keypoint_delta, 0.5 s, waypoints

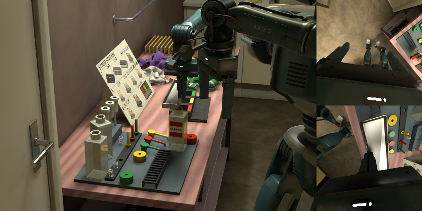R 82 639 1619, 1 100 0, -98 1 20, 2. L 129 445 1077, 0 100 0, -33 0 95, 110. Base. Camera 884, 0 39 92, 100 0 0

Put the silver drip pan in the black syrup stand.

R534537686494499506503499504 L500500500 B500500500
